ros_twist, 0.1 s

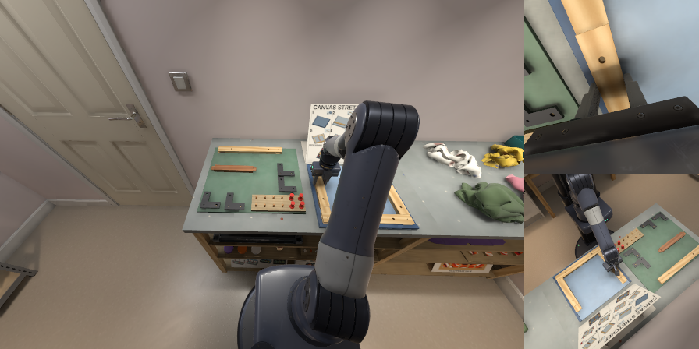R 533 -104 32, 0 0 -100, 0 -100 0, 39. Base. Camera 19 155 682, 65 1 -76, 2 -100 0

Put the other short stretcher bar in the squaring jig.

twist: {linear: {x: -0.018, y: 0.010, z: -0.001}, angular: {x: 0.00, y: 0.00, z: 0.00}}
gripper: {position: 0.030}
cmd_vel: {linear: {x: 0.000, y: 0.000}, angular: {z: 0.00}}
